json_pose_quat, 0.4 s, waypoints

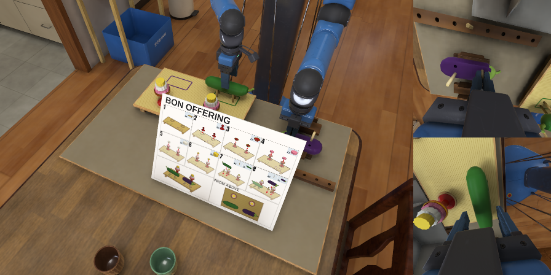R 344 -52 871, 1 0 -100, -100 0 -1, 64. L 447 217 820, -2 0 -100, 0 -100 0, 7. Base. Camera 1095 247 1595, -53 -29 -80, -44 90 -3
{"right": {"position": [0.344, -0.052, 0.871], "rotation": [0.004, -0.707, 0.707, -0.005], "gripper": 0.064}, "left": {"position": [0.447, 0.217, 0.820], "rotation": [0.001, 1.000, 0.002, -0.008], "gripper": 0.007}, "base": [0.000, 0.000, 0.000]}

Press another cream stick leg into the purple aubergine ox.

{"right": {"position": [0.345, -0.052, 0.871], "rotation": [0.005, -0.707, 0.707, 0.001]}, "left": {"position": [0.446, 0.217, 0.820], "rotation": [-0.002, 1.000, 0.002, -0.005], "gripper": 0.020}}
